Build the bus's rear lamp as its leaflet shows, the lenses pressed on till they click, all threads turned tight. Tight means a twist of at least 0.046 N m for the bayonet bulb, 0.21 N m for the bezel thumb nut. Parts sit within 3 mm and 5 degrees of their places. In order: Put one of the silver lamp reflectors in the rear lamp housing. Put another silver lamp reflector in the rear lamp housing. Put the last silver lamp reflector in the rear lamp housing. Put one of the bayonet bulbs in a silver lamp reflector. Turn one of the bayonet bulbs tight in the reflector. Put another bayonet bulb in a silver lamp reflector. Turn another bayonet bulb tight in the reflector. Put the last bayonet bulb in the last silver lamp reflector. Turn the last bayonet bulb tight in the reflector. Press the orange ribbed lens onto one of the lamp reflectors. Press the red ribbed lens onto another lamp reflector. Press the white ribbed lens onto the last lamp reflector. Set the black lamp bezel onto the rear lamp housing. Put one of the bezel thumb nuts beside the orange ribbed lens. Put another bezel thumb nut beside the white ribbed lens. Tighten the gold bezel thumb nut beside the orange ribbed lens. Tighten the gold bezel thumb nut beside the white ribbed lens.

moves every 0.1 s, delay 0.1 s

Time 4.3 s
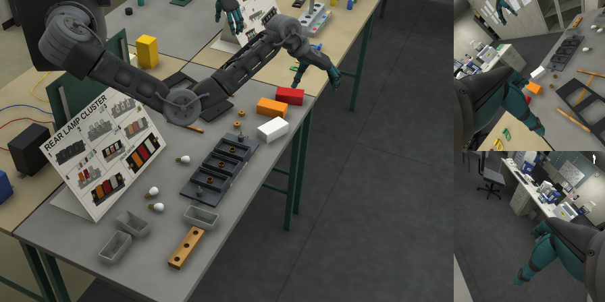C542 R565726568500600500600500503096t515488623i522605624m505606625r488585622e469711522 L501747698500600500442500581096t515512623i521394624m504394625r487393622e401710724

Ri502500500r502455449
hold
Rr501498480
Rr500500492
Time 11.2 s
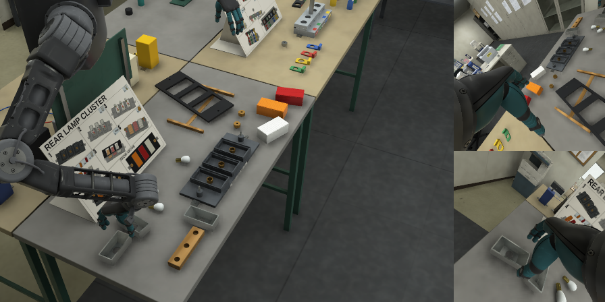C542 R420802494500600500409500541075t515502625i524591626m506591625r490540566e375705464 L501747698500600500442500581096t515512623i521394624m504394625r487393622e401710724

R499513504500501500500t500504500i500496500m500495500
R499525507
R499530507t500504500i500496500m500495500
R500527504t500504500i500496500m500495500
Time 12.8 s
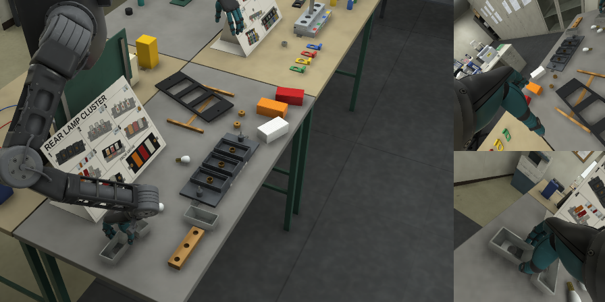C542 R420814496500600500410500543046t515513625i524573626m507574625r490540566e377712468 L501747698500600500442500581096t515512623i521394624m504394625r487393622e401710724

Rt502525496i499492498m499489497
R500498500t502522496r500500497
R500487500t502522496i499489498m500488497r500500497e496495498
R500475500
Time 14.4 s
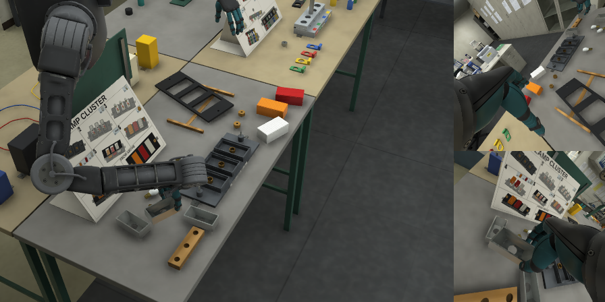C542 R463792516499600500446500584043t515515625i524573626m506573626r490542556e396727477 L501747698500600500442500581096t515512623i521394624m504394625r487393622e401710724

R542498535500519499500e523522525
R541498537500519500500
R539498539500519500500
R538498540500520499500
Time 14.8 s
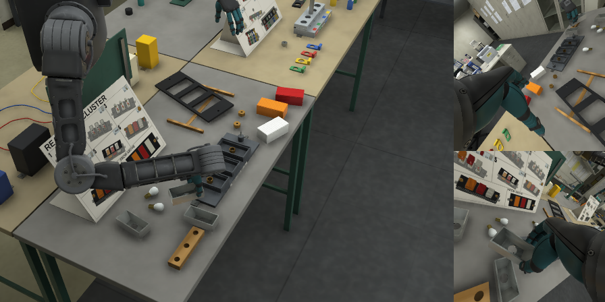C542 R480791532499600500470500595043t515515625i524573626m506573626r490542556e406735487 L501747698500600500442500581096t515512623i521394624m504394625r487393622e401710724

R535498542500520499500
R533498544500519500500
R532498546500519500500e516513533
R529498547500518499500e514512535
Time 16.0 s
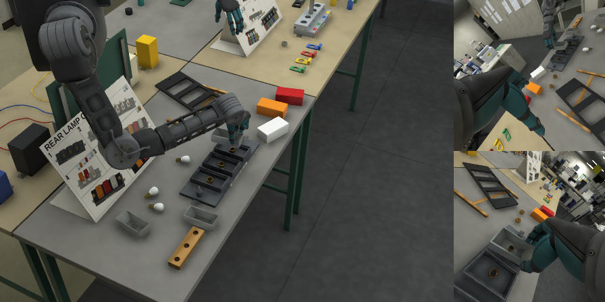C542 R510792590500600500539500592043t515515625i524573626m506573626r490543556e427743519 L501747698500600500442500581096t515512623i521394624m504394625r487393622e401710724

R503525514500506500500e508498502
R501522504e502500502
R500514500
hold
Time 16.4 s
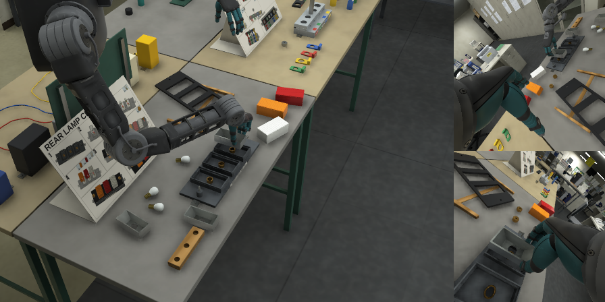C542 R511800594500600500544500590043t515515625i524573626m506573626r490543556e430743520 L501747698500600500442500581096t515512623i521394624m504394625r487393622e401710724

R500502500
hold
R500500499
hold
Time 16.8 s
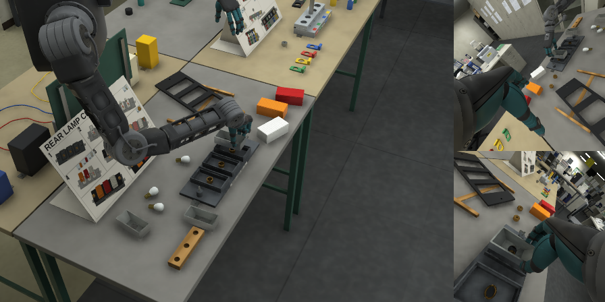C542 R511801594500600500544500590043t515515625i524573626m506573626r490543556e429743520 L501747698500600500442500581096t515512623i521394624m504394625r487393622e401710724

hold
R500500500
R500501500
R503506500501501500500e505497497
R506512500e510495496
R507515499501502500500e510496498
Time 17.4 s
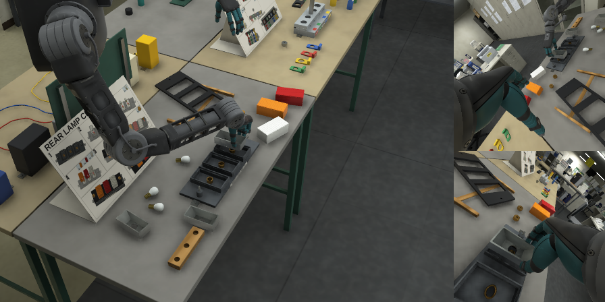C542 R511802594500600500545500589043t515515625i524573626m506573626r490543556e431742519 L501747698500600500442500581096t515512623i521394624m504394625r487393622e401710724

R504514500
R501514500
R499513500
R500508500
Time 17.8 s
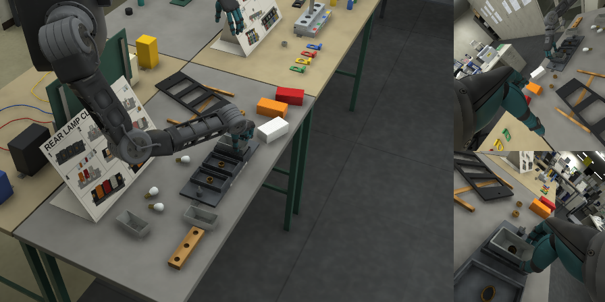C542 R513808593500600501546499589043t515515625i524573626m506573626r490543556e433741520 L501747698500600500442500581096t515512623i521394624m504394625r487393622e401710724

R500504500
hold
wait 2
R500499500t501511498i499495499m500494498
Rt501500500i500499500m500499500
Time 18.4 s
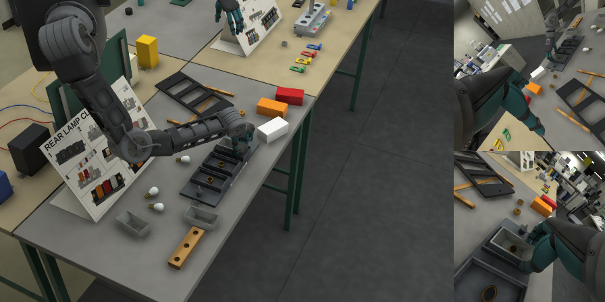C542 R513810594500600501546499589043t515515625i524573626m506573626r490543556e433741521 L501747698500600500442500581096t515512623i521394624m504394625r487393622e401710724

R500499500t500498500i500502500m500502500
R500497500t500497500i500505500m500505500
R500488500t500492500i500512500m500512500r500499502
R500478499t500493500i500510500r500499505
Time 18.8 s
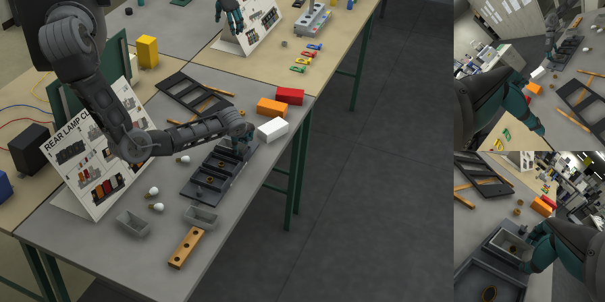C542 R513809594500600501546499589049t515512625i523577626m506576626r490543556e432741520 L501747698500600500442500581096t515512623i521394624m504394625r487393622e401710724

R498469496t500498500i500506500m500506500r500499505
R495467491r500499506
R488477476500499501500r500499505
R481490461r500499504
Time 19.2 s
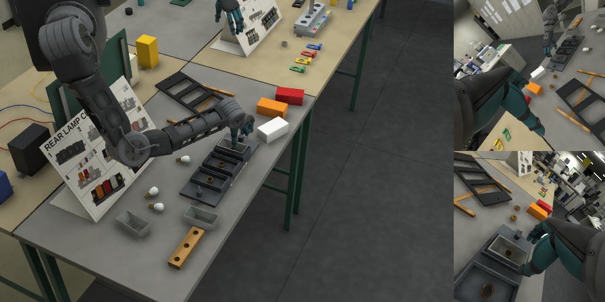C542 R511797591500600501546499589062t515508625i524585626m506585626r490541563e430741513 L501747698500600500442500581096t515512623i521394624m504394625r487393622e401710724

R476501452t500501500
R475504452500499500500
R476505453
R476506452499499500500
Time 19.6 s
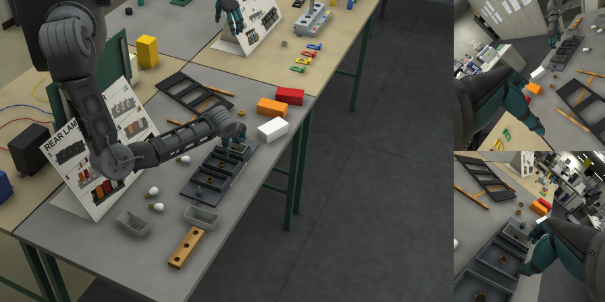C542 R502796573500600501545499589061t515509625i524585626m506585626r490541565e419739497 L501747698500600500442500581096t515512623i521394624m504394625r487393622e401710724

R476506452499499500500r500500501e476484462
R476506453
R477505452500499500500
R476505452500498501500
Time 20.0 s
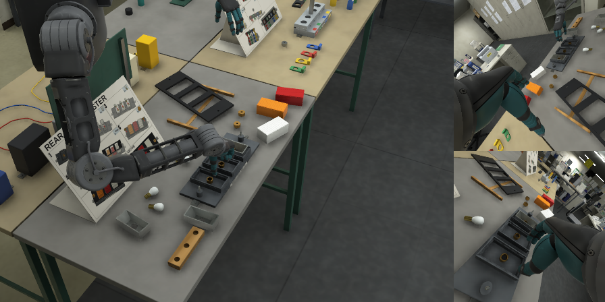C542 R493798553500600500544500590061t515509625i524585626m506585626r490541566e408732482 L501747698500600500442500581096t515512623i521394624m504394625r487393622e401710724

R476505452
R476506453
R477506454500499500500
R478505457
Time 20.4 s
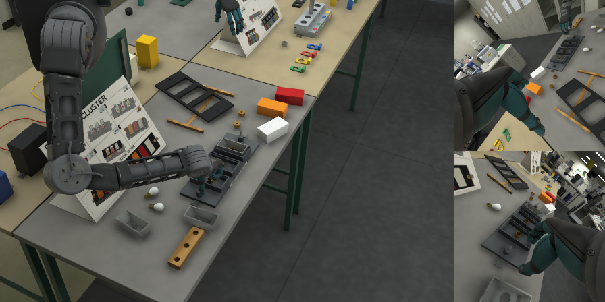C542 R483800533500600500542500591061t515509625i524585626m506585626r490541566e399722471 L501747698500600500442500581096t515512623i521394624m504394625r487393622e401710724

R482504464
R487503474
R493502485
R497501494
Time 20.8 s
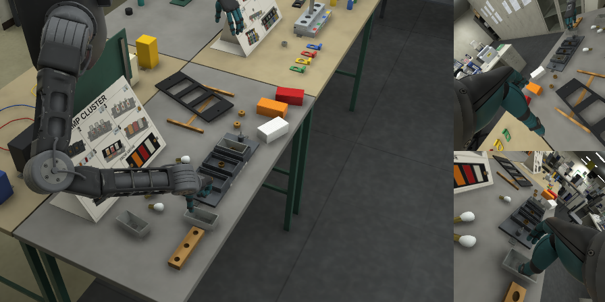C542 R476802520500600500541500591061t515509625i524585626m506585626r490541566e395715465 L501747698500600500442500581096t515512623i521394624m504394625r487393622e401710724

hold
hold
hold
R501512500
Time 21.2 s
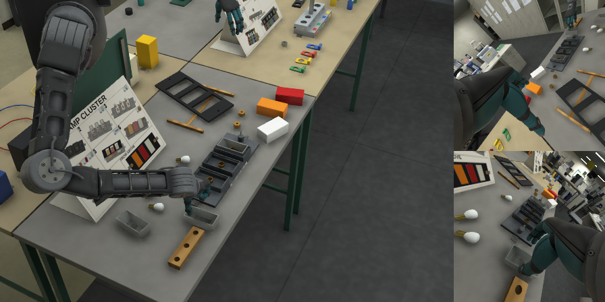C542 R476802519500600500541500591061t515509625i524585626m506585626r490541566e395715465 L501747698500600500442500581096t515512623i521394624m504394625r487393622e401710724

R502524499
R502530500
R501526500
R500517500
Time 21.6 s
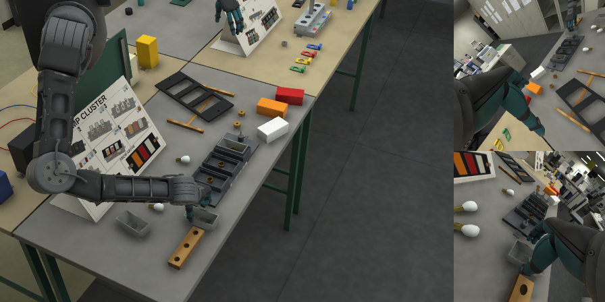C542 R477812519500600500541500591061t515509625i524585626m506585626r490541566e396721470 L501747698500600500442500581096t515512623i521394624m504394625r487393622e401710724

hold
hold
hold
hold
Rt500504500i500496500m500495500
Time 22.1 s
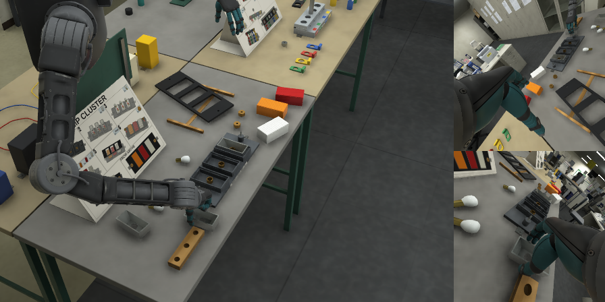C542 R477814519500600500541500591061t515509625i524585626m506585626r490541566e396722471 L501747698500600500442500581096t515512623i521394624m504394625r487393622e401710724

hold
Rt500504500i500496500m500495500
Rt500504500i500496500m500494500
Rt500504500i500495500m500494500
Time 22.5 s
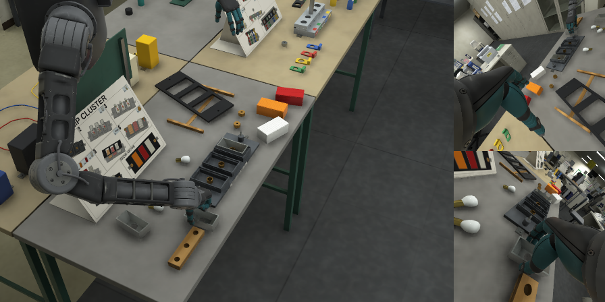C542 R477814519500600500541500591051t515514625i523580626m506578626r490541566e396722471 L501747698500600500442500581096t515512623i521394624m504394625r487393622e401710724

Rt500504500i500495500m500494500
Rt500499500i500494500m500499500
Ri500494500
Rt500503500i500498500m500497499
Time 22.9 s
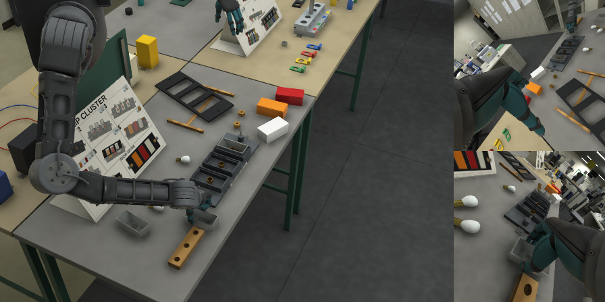C542 R477814519500600500541500591047t515513625i524574626m506575626r490541566e396722471 L501747698500600500442500581096t515512623i521394624m504394625r487393622e401710724

Rt501513498i500496499m500493498r500500498
Rt501522496i499493498m500490497r500500497
Rt501523496i499491498m500490497
R500498500t501522496i499489498m499488497r500500497
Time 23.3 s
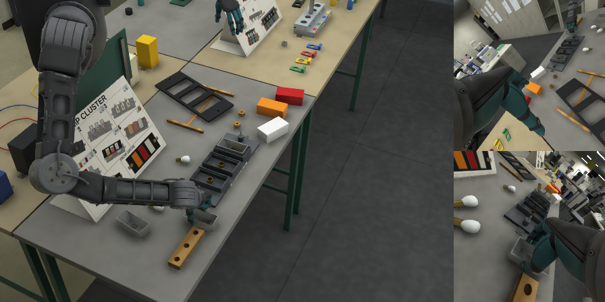C542 R477814519500600500541500591043t515516624i524574625m507574625r490541564e396722471 L501747698500600500442500581096t515512623i521394624m504394625r487393622e401710724

R500487500r500500497
R500474500
R501461501500501500500r500500497
R502456505
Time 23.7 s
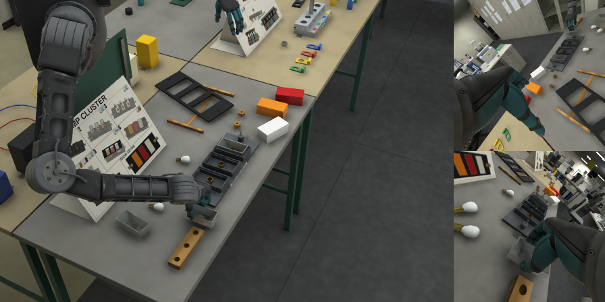C542 R477805519500600500542500591043t515516624i524574625m506573626r490541561e395716466 L501747698500600500442500581096t515512623i521394624m504394625r487393622e401710724

R506462521
R511474539r500501497
R515486552500501500500
R515493555
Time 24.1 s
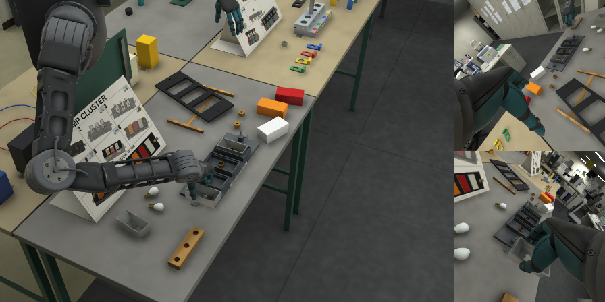C542 R480793532500600500543500590043t515516624i524574625m506573626r490541557e399717467 L501747698500600500442500581096t515512623i521394624m504394625r487393622e401710724

R515496555500501500500r500501499
R515496555
R516496555500501500500
R515497555
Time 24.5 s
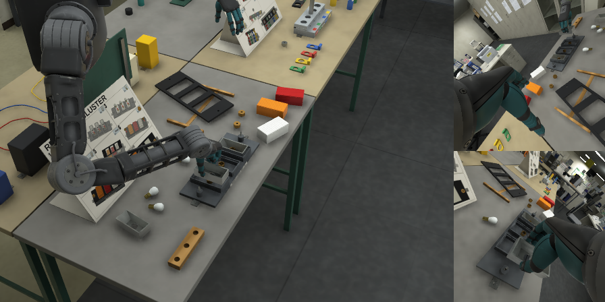C542 R486792555500600500544501590043t515516624i524574625m506573626r490542556e406731481 L501747698500600500442500581096t515512623i521394624m504394625r487393622e401710724

R515497555500501499500
R514499553501501499500
R512509543
R508521530500501500500
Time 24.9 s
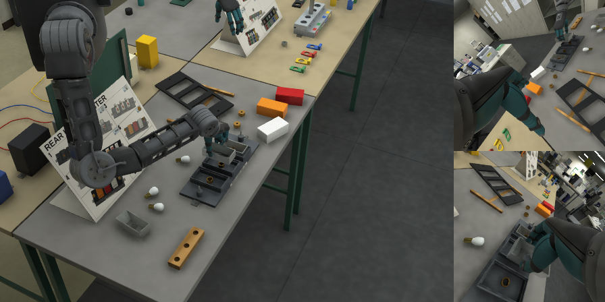C542 R492792576500600500545500589043t515516624i524574625m506573626r490542556e414740497 L501746698500600500442500581096t515512623i521394624m504394625r487393622e401710724

R504525515
R501522505
R500514500
R499507499
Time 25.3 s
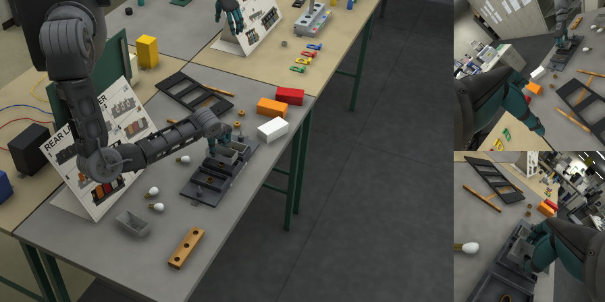C542 R493801580500600500546500589043t515516624i524574625m506573626r490542556e415742502 L501747698500600500442500581096t515512623i521394624m504394625r487393622e401710724

hold
hold
hold
hold
R500509501500499500500e503499500
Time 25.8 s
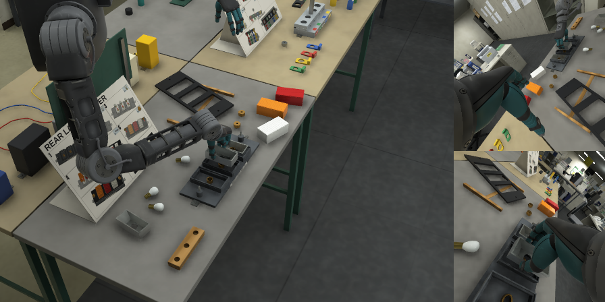C542 R493801580500600500546500589043t515516624i524574625m506573626r490542556e414742502 L501747698500600500442500581096t515512623i521394624m504394625r487393622e401710724

R500517501499498500500e504500502
R500521501e503501504
R500517501
R499512500
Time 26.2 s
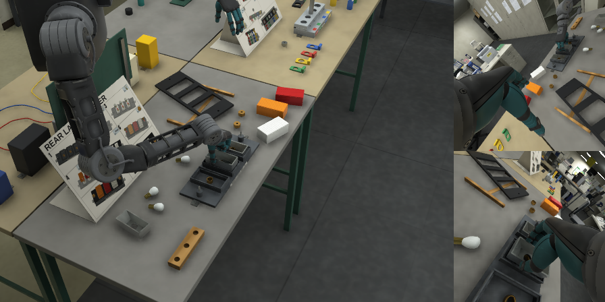C542 R493809580500600499544501590043t515516624i524574625m506573626r490542556e416742503 L501747698500600500442500581096t515512623i521394624m504394625r487393622e401710724

hold
hold
R500501500
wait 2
Rt501511498i499495499m500494498
R500500500t500501500i499500500m500499500
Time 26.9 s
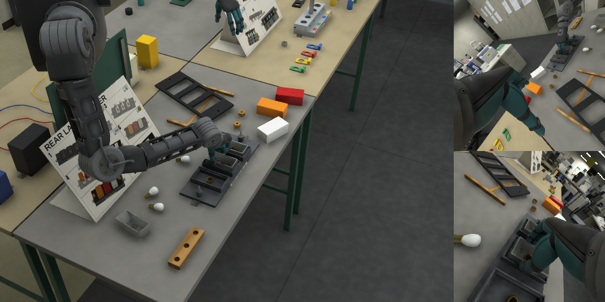C542 R493810580500600499544501590043t515516624i524574625m506573626r490542556e416742504 L501747698500600500442500581096t515512623i521394624m504394625r487393622e401710724

Rt500498500i500502500m500502500
R500497500t500497500i500505500m500505500
R500488500t500491500i501512500m500513500r500499502
R499477499500499500500t500485500i500517500m500518500r500499505
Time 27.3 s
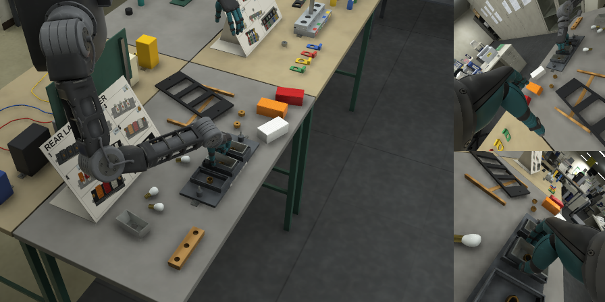C542 R493809580500600499544501590049t515512624i523577625m506577626r490542556e416742503 L501747698500600500442500581096t515512623i521394624m504394625r487393622e401710724

R497469497500492499500t500490500i500513500m500514500r500499505
R493467493500484500500m500506500r500499506
R486476484500477500500r500499505
R478489476500473500500t500501500
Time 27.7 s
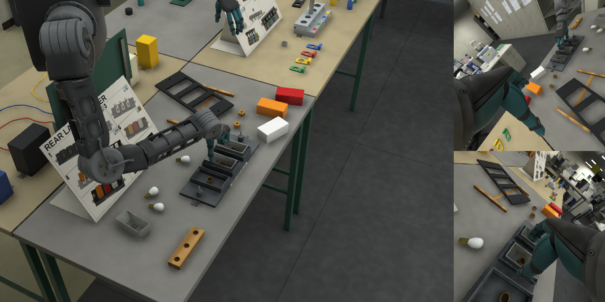C542 R491797578501600499531501595076t515501625i524592626m506592626r490541563e418738496 L501747698500600500442500581096t515512623i521394624m504394625r487393622e401710724

R473499472500470501500r500500502
R473502473501470501500
R476502475501470501500
R477503476500470501500
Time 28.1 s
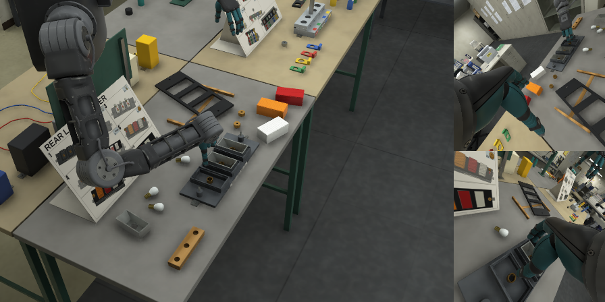C542 R480796567501600500490500600075t515502625i524592625m506592626r490540566e419732486 L501747698500600500442500581096t515512623i521394624m504394625r487393622e401710724

R478503477500470501500
R478503478500470500500
R479502479500471500500
R480503479500471501500
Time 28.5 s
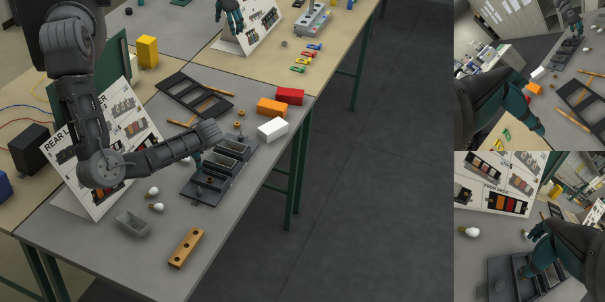C542 R471797558501600500450501587075t515502625i524592625m506592626r490540566e422728481 L501747698500600500442500581096t515512623i521394624m504394625r487393622e401710724

R480503479500470501500
R480503479500470501500
R479502480500470500500
R480502480500471500500
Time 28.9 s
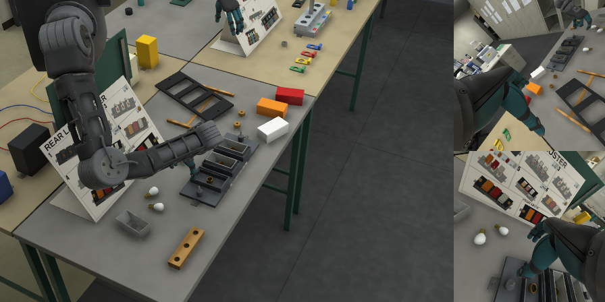C542 R463798549501600500419500558075t515502625i524592625m506592626r490540566e424725479 L501747698500600500442500581096t515512623i521394624m504394625r487393622e401710724

R480502479500471500500
R481502479499471501500
R480502479499471501500
R479503479500470500500
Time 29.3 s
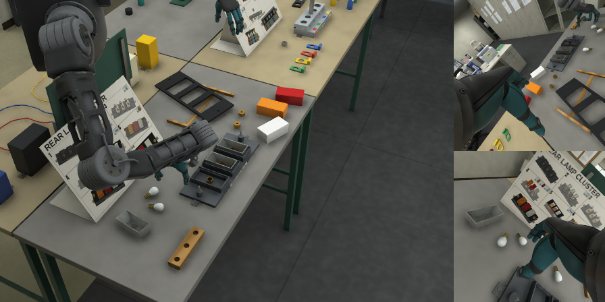C542 R455799541500600500402500521075t515502625i524592625m506592626r490540566e425722476 L501747698500600500442500581096t515512623i521394624m504394625r487393622e401710724

R479503478500470500500
R479503478500471500500
R478502478499471500500
R477502477499471500500
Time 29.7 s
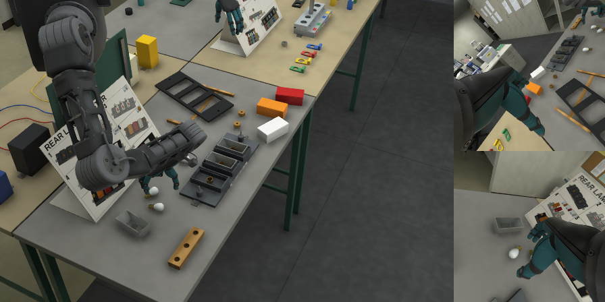C542 R447800532500600501402501479075t515502625i524592625m506592626r490540566e424719472 L501747698500600500442500581096t515512623i521394624m504394625r487393622e401710724

R475503475500471500500
R475503474500471500500
R473503473500471500500
R473503474500473500500
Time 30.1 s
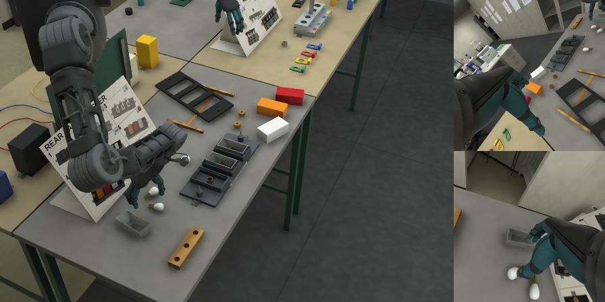C542 R437801521500600500419501441075t515502625i524592625m506592626r490540566e421713467 L501747698500600500442500581096t515512623i521394624m504394625r487393622e401710724

R476503476500478500500
R481502481499483500500
R489501489499490500500
R495501495
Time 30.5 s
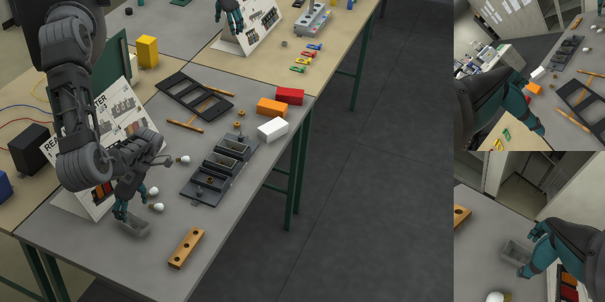C542 R428802512500600500440500420075t515502625i524592625m506592626r490540566e417709463 L501747698500600500442500581096t515512623i521394624m504394625r487393622e401710724

hold
hold
hold
R499512500t500504500i500496500m500495500
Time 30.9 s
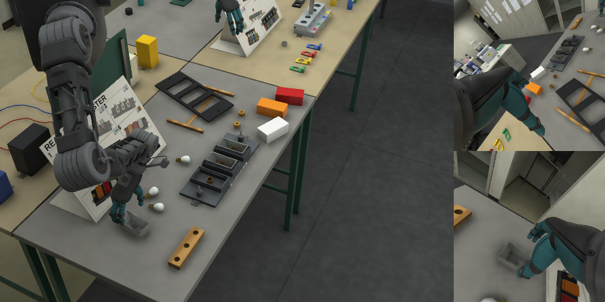C542 R427802511500600500441500419075t515502625i524592625m506592626r490540566e417708463 L501747698500600500442500581096t515512623i521394624m504394625r487393622e401710724

R498524500500501500500
R498529501t500504500i500495500
R499526501t500504500i500495500m500495500
R500516500t500504500i500495500m500495500
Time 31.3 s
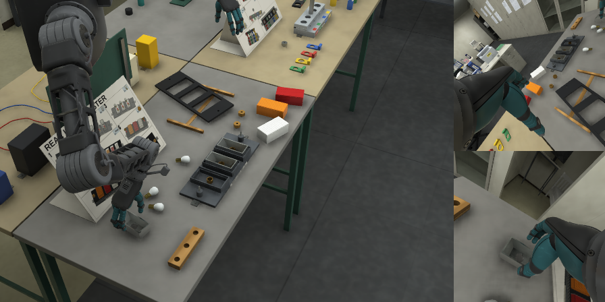C542 R426813512500600500441500420065t515506625i524586625m506586626r490540566e417713466 L501747698500600500442500581096t515512623i521394624m504394625r487393622e401710724

Rt500504500i500495500m500495500
Rt500504500i500495500m500494499
Rt500504500i500495500m500494499
Rt500504500i500495500m500495500
